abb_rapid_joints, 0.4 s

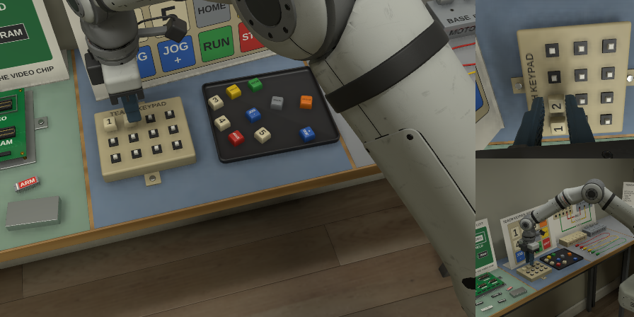R joints -25 50 76 0 54 119, 654 272 61, 1 0 -100, -100 7 -1, 23. Torso joints 433. Camera 89 281 685, 55 -17 -82, -33 -94 -2
MoveAbsJ [-24.6,50.0,75.9,-0.1,53.8,118.5], vmax, fine, tool0;
g_MoveTo 22.6;
Set_torso [432.5];

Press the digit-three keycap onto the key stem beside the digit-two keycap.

MoveAbsJ [-17.1,46.4,82.4,-0.2,51.0,100.2], vmax, fine, tool0;
g_MoveTo 25.6;
